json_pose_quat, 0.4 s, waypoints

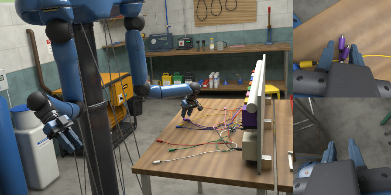R 392 -388 252, 65 20 -73, 30 -95 0, 28. L 123 527 47, -48 14 -87, 28 96 0, 34. Base. Camera 1319 -820 681, -73 63 -27, 67 74 -10
{"right": {"position": [0.392, -0.388, 0.252], "rotation": [0.055, -0.920, -0.140, -0.362], "gripper": 0.028}, "left": {"position": [0.123, 0.527, 0.047], "rotation": [0.254, -0.136, -0.957, -0.036], "gripper": 0.034}, "base": [0.000, 0.000, 0.000]}

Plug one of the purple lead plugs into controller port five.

{"left": {"position": [0.100, 0.532, 0.042], "rotation": [0.097, -0.124, -0.987, -0.013], "gripper": 0.024}}
